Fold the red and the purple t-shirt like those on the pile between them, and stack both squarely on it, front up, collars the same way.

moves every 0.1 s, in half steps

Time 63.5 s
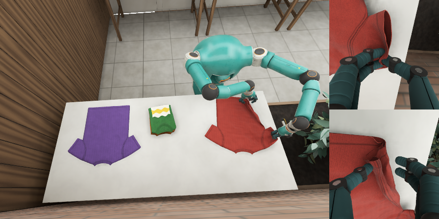C564 R646780394534594501594466503040t500471645i512528647m488528647e559704370 L677776325500600500600500504000t500503641i512493644m488493644e708708393

R506504498499500529500t500502500i500498500m500498500
R504504498500500526500t500506499i500495499m500495499
R500502500500500515500t500501500i500499500m500499500
R496500500500500506500t500505499i500496499m500496499e511492506
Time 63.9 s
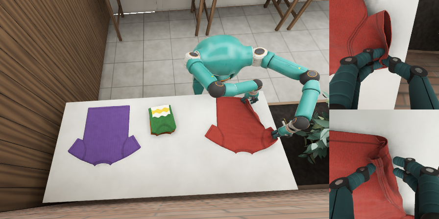C564 R646781393518598501598482504030t500476645i512523646m488523646e568703373 L678776325500600500600500504000t500503641i512493644m488493644e708708393

R496500500499500503500t500499500i500500501m500501500
R496500500t500503500i500497500m500498500
R496502500t500501501i500498501m500499501
R495500498501500502500t500503501i500496500m500497501
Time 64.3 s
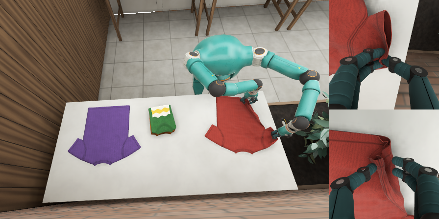C564 R645781393517599500599483504027t500478645i512522646m488522646e568702374 L678776325500600500600500504000t500503641i512493644m488493644e708708393

R496500500t500503500i500496500m500496500
R496500502t500504500i500495500m500495500
R496500500t500504500i500496500m500495500
R496500500t500504500i500495500m500496500
